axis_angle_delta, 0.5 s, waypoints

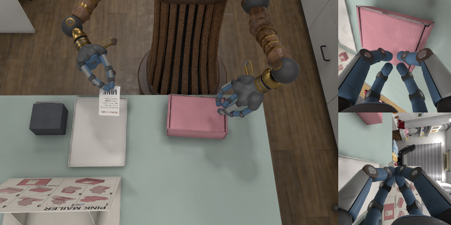R 477 -353 1005, 83 53 -19, 53 -60 60, 3, tips 0 -11 178, 10 0 179, 0 12 179, -10 0 179. L 558 81 989, 6 -53 -85, -77 52 -38, 20, tips 0 20 179, 19 0 179, 0 -19 179, -20 0 179. Base. Camera 1035 -171 2040, -40 4 -92, 2 100 4

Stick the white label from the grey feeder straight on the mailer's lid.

right position: 1.7 19.9 0.3; rotation: 0.01 0.74 -0.67 1.6; gripper: 0.0; thumb: 0.0 1.4 -0.9; index: -2.1 -0.1 -1.3; middle: 0.2 -1.9 -1.1; ring: 2.1 0.0 -1.4
left position: 0.0 0.0 0.0; gripper: 2.0; thumb: 0.0 0.0 0.0; index: 0.0 0.0 0.0; middle: 0.0 0.0 0.0; ring: 0.0 0.0 0.0
base: 0.0 0.0 0.0
